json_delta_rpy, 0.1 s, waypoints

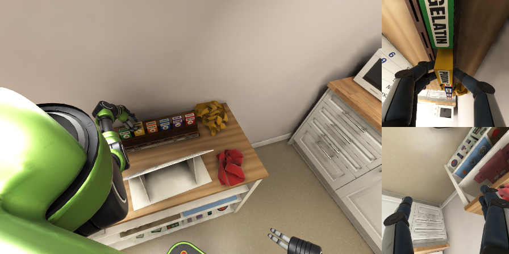R 368 -239 122, 32 17 -93, -1 98 17, 126, tips 0 -75 146, 12 74 147, -12 74 147. L 497 658 134, 27 -40 -88, 78 63 -5, 23, tips 0 20 145, 12 -21 146, -12 -18 147. Base. Head 32 52. Camera 96 42 975, 52 33 -79, 53 -85 0

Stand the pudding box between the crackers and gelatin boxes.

{"right": {"position": {"x": 0.2, "y": -0.2, "z": 0.2}, "rotation": {"roll": 0.1, "pitch": 0.0, "yaw": 0.0}}, "left": {"position": {"x": -0.4, "y": 0.1, "z": -8.1}, "rotation": {"roll": -0.3, "pitch": -0.3, "yaw": 0.0}, "grip": 0.06, "thumb": {"thumb_x": 0.0, "thumb_y": -14.1, "thumb_z": -4.6}, "index": {"index_x": 0.0, "index_y": 12.6, "index_z": -3.9}, "middle": {"middle_x": 0.0, "middle_y": 11.3, "middle_z": -3.8}}, "base": {"forward": 0.4, "left": -0.3, "turn_left": 0.0}, "head": {"pan": -0.1, "tilt": 0.0}}
